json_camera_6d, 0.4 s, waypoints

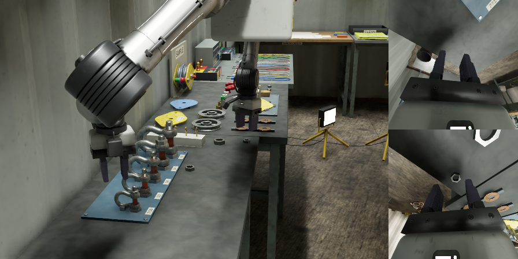R 190 -15 1769, 2 95 30, -69 -21 70, 49. L -181 99 1108, 2 95 31, 95 -11 28, 33. Base. Camera 597, -2 -95 -31
{"right": {"position": [0.190, -0.015, 1.769], "rotation": [-0.727, 0.224, -0.649, -0.686, -0.208, 0.697], "gripper": 0.049}, "left": {"position": [-0.181, 0.099, 1.108], "rotation": [-0.298, -0.292, 0.909, 0.954, -0.111, 0.277], "gripper": 0.033}, "base": [0.000, 0.000, 0.000]}

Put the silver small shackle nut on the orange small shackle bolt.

{"right": {"position": [0.198, -0.015, 1.776], "rotation": [-0.677, 0.238, -0.696, -0.735, -0.192, 0.650], "gripper": 0.049}, "left": {"position": [-0.187, 0.094, 1.069], "rotation": [-0.908, -0.110, 0.404, 0.418, -0.287, 0.862], "gripper": 0.033}, "base": [0.000, 0.000, 0.000]}
